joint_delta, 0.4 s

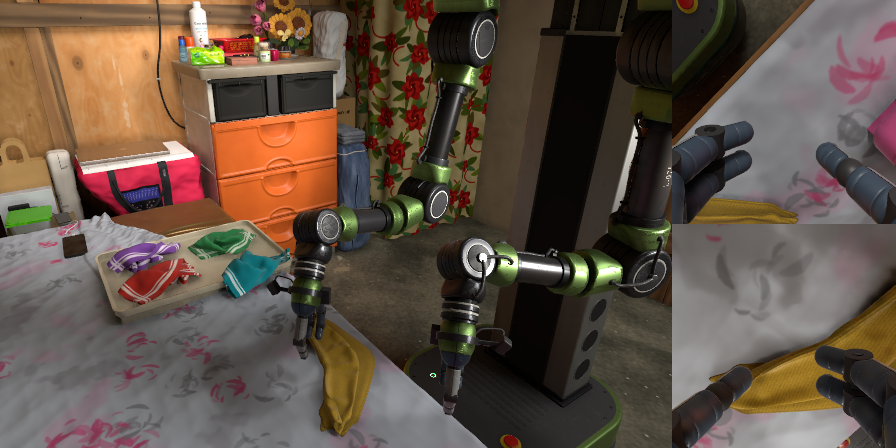R joints -11 10 92 21 -68 146, 568 -89 586, 0 -1 -100, -73 -68 0, 44, tips 0 -31 146, 12 30 146, -12 30 146. L joints -18 -10 115 -34 -84 -122, 430 170 592, 0 0 -100, 74 67 0, 45, tips 0 32 146, 12 -30 146, -12 -30 147. Torso joints 398. Base. Camera 919 585 1192, -48 -77 -41, -85 53 0

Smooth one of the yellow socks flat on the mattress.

R396546396464581557500t500500500i500501500m500500500 L500500500500500500501t500500500i500500500m500499499 B500500500
